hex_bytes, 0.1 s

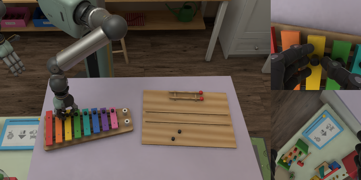R -610 1006 954, 0 100 0, 78 0 -63, 126, tips 0 -75 145, 23 74 147, 0 74 147, -23 74 147. L -322 1134 747, -3 100 -1, 98 3 18, 17, tips 0 17 145, 23 -12 145, 0 -18 147, -23 -13 146. Base. Camera 1210, 0 79 62, 100 -1 0

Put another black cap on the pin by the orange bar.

8008008008008008000008008008008008008008008008008008008007F98007EF800800800C968007F1800800800800800810800800800800800800800
